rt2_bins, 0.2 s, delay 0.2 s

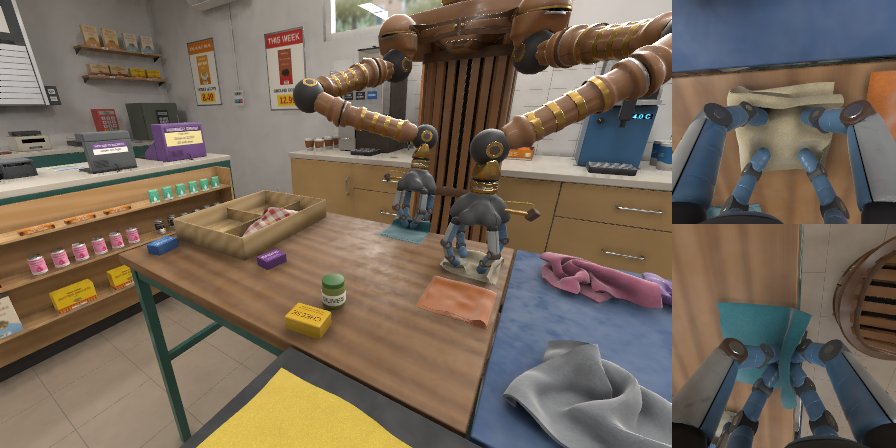R 441 -2 24, 24 0 -97, -69 71 -17, 16, tips 0 -19 177, 18 0 177, 0 17 177, -17 0 177. L 603 225 20, 0 0 -100, 75 66 0, 63, tips 0 42 178, 41 0 179, 0 -41 179, -42 0 178. Base. Camera 1377 333 391, -77 -53 -36, -56 83 -2

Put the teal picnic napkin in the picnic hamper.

0 128 128 128 128 128 128 237 128 119 133 140 128 136 128 140 136 116 128 136 128 128 128 128 128 128 172 128 128 128 128 128 128 128 128 128 128 128 128 128 128 128
